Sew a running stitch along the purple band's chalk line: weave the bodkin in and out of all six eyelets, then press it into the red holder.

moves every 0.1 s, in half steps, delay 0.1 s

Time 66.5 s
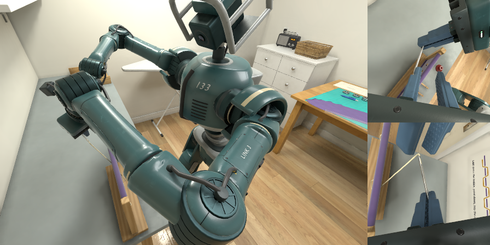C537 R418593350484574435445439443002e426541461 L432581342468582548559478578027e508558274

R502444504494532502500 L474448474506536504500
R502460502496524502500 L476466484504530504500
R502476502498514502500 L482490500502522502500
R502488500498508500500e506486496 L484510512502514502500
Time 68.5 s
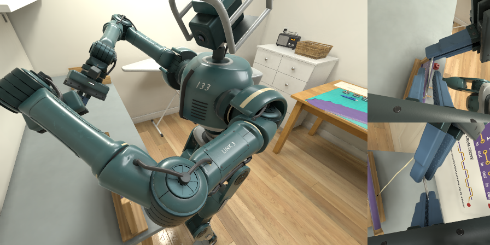C537 R418579351466571438434435462002e430533460 L423578343483578560582477553016e498561283

hold
hold
hold
hold
R500500500500500500515
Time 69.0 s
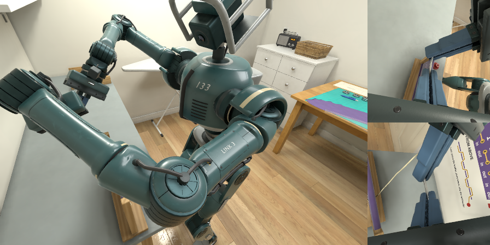C537 R418579351466571438434435462002e430533460 L423578343484578560582477552003e498561283

hold
hold
hold
hold
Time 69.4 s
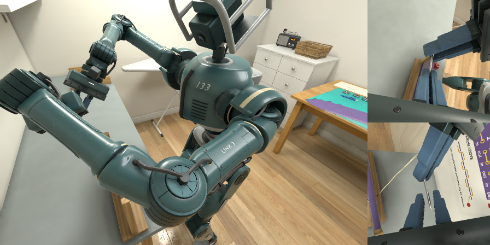C537 R418579351466571438434435462017e430533460 L423578343483578560582477552003e498561283

R502496504
R502490512 L498500502500500502500
R504482522 L498506502500504504500
R507476532 L496514504500510508500
R509476536500504498500 L494526506500520512500
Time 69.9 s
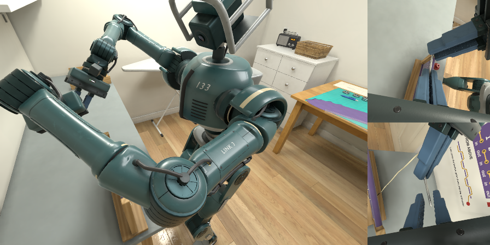C537 R418577353466571438434435462017e430533462 L423578344483578561583478551003e498561283

R511482536500508496500 L490534508500526516500
R515498530498516492500 L488542508500530518500
R518514522496524490500 L488542508500532522500
R520526514494532486500 L490544508498534522500
